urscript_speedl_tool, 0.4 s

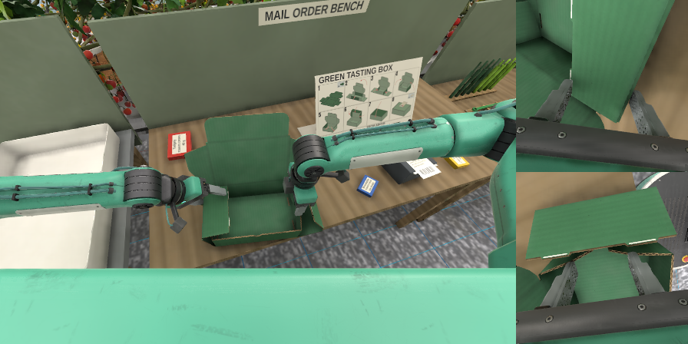R 113 553 283, 0 100 1, 12 1 -99, 65. L -137 554 295, 53 79 31, -81 58 -9, 73. Base. Head 0 55. Camera 640, 0 82 57, 100 0 0

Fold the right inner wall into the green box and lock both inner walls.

speedl(in_tool([-0.017, -0.001, 0.018, 0.00, 0.01, 0.02]), a=5) # right
rq_move(143) # right
speedl(in_tool([0.009, -0.006, 0.004, 0.06, -0.01, -0.01]), a=5) # left
rq_move(86) # left
set_base([0.000, 0.000, 0.000])
set_head([0.00, 0.00])
